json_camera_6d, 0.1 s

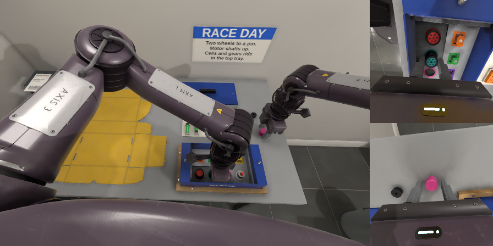R 329 34 709, 0 54 84, -4 84 -54, 43. L 104 172 598, 0 54 84, 4 -84 54, 30. Base. Head 7 57. Camera 640, 0 -54 -84
{"right": {"position": [0.329, 0.034, 0.709], "rotation": [0.999, 0.031, -0.018, -0.035, 0.841, -0.540], "gripper": 0.043}, "left": {"position": [0.104, 0.172, 0.598], "rotation": [-0.999, -0.031, 0.020, 0.037, -0.839, 0.542], "gripper": 0.030}, "base": [0.000, 0.000, 0.000], "head": [0.121, 0.994]}

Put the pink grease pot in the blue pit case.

{"right": {"position": [0.329, 0.034, 0.709], "rotation": [0.999, 0.031, -0.018, -0.035, 0.841, -0.540], "gripper": 0.043}, "left": {"position": [0.104, 0.172, 0.598], "rotation": [-0.999, -0.031, 0.019, 0.037, -0.839, 0.542], "gripper": 0.000}, "base": [0.000, 0.000, 0.000], "head": [0.120, 0.994]}
